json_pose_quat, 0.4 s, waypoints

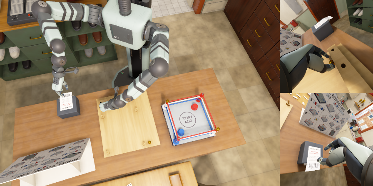R 563 -169 193, 0 1 -100, 100 0 0, 19, tips 13 17 105, 13 61 105, 5 36 62, -8 34 55. L 513 38 39, -23 -18 -96, -62 78 0, 14, tips 13 -20 105, 13 -58 105, 5 -37 62, -9 -34 56. Base. Camera 790 398 1137, -37 -16 -92, -38 93 -1
{"right": {"position": [0.563, -0.169, 0.193], "rotation": [0.004, -0.708, -0.707, -0.003], "gripper": 0.019, "thumb": [0.013, 0.017, 0.105], "index": [0.013, 0.061, 0.105], "middle": [0.005, 0.036, 0.062], "ring": [-0.008, 0.034, 0.055]}, "left": {"position": [0.513, 0.038, 0.039], "rotation": [0.139, 0.326, -0.934, 0.049], "gripper": 0.014, "thumb": [0.013, -0.020, 0.105], "index": [0.013, -0.058, 0.105], "middle": [0.005, -0.037, 0.062], "ring": [-0.009, -0.034, 0.056]}, "base": [0.000, 0.000, 0.000]}

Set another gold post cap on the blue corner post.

{"right": {"position": [0.563, -0.168, 0.193], "middle": [0.005, 0.037, 0.062]}, "left": {"position": [0.513, 0.038, 0.019], "middle": [0.005, -0.036, 0.062], "ring": [-0.009, -0.033, 0.055]}}
